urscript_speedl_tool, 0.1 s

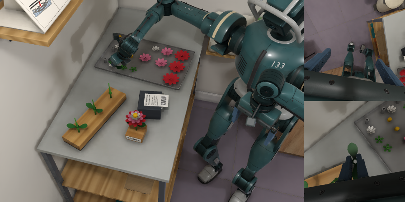R -181 1019 1108, -41 83 39, 68 -1 73, 12. L 307 797 561, 0 100 0, -69 0 73, 110. Base. Camera 1197, 0 76 65, 100 0 0

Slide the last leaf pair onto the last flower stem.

speedl(in_tool([-0.068, -0.191, -0.044, 0.29, 0.00, -0.45]), a=5) # right
rq_move(255) # right
speedl(in_tool([0.000, 0.000, 0.000, 0.00, 0.00, 0.00]), a=5) # left
rq_move(0) # left
set_base([0.000, 0.000, 0.00])
